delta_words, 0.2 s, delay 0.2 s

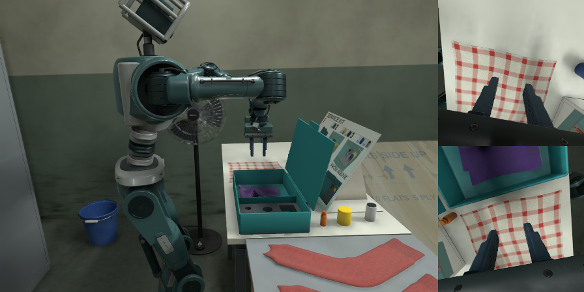R 152 366 1130, 0 100 2, -100 0 4, 39. L 171 367 1331, 1 100 0, 100 -1 -5, 39. Base. Camera 1309, -1 28 96, 100 3 0

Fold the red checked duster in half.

R left 1 down 21 near 2 ccw 1 L left 4 down 22 away 3 ccw 1 B500500500
